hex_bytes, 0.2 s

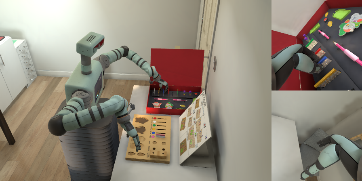R -50 916 830, 0 100 0, 53 0 -85, 81, tips 13 -10 103, 18 89 104, 3 90 105. L 177 1223 1649, 0 100 0, -99 0 13, 0, tips 13 -33 104, 17 -46 105, 4 -46 106. Base. Camera 1266, -2 59 81, 100 4 0

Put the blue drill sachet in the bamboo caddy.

8008008008008008000008008008008008008008008008007FB7FE7ED800800800FFF800800800800800800800800800800800800
